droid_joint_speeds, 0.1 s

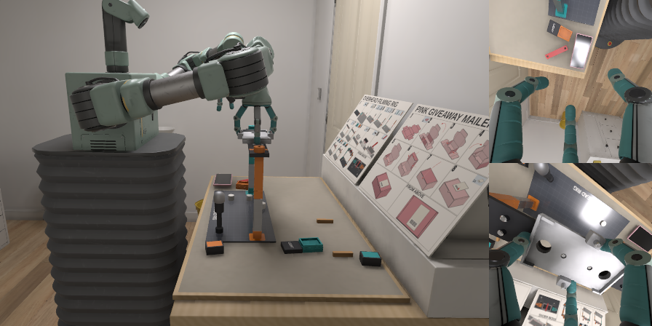R joints 103 16 -81 101 -117 122 135, 434 -12 272, 0 1 -100, -1 100 1, 103, tips 0 -72 146, 46 28 146, -45 28 146. L joints 137 68 -109 118 -111 131 -135, 355 360 323, 0 0 -100, -74 -67 0, 81, tips 0 72 149, 40 -23 147, -24 -14 146. Torso joints 425. Base. Camera 391 -1045 455, 1 97 -25, 100 -1 1

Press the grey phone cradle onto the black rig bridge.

[0.00, 0.00, 0.00, 0.00, 0.00, 0.00, 0.00, 0.38, 0.000, -0.113, 0.021, 0.110, 0.071, 0.074, -0.110, 0.066, 0.079, -0.04, 0.03, 0.00, 0.05, 0.01, -0.06, -0.04, 0.40, 0.000, 0.019, -0.001, 0.000, 0.000, 0.000, 0.000, 0.000, 0.000, 0.000, 0.000, 0.000, 0.00]
